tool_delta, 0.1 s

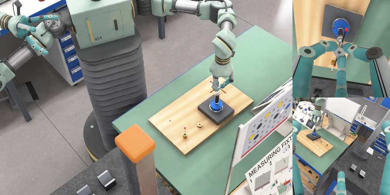R -455 887 1085, 92 7 -38, -39 17 -91, 142, tips 0 -82 147, 71 41 147, -71 41 147. L 228 1172 1027, 0 100 0, 99 0 -10, 15, tips 0 12 146, 15 -8 146, -16 -8 146. Base. Camera 1370, -5 77 64, 100 7 0

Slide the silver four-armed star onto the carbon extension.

R500500500500500500500 L501503501500500497485t500494497i488504494m511504495 B500500500
